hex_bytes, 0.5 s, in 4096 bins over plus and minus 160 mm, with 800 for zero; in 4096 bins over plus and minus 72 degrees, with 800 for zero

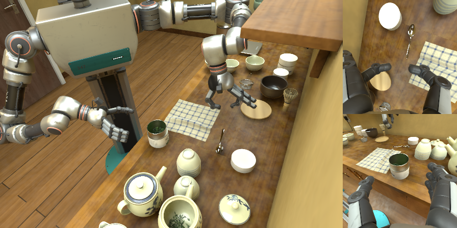R -227 600 606, 92 38 -4, -4 0 -100, 120, tips 0 -70 145, 23 68 147, 0 68 147, -23 68 147. L 158 574 627, 19 94 -27, -94 25 23, 34, tips 0 27 129, 23 -102 130, 0 -25 131, -23 -101 131. Base. Camera 1575, -6 68 73, 100 9 0

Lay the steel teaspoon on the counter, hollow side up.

8AE8016E47FE75C8090D580080080080080080080080080080080080080F7F17C980D804803BAC800800800800800800800800800800800800800800800
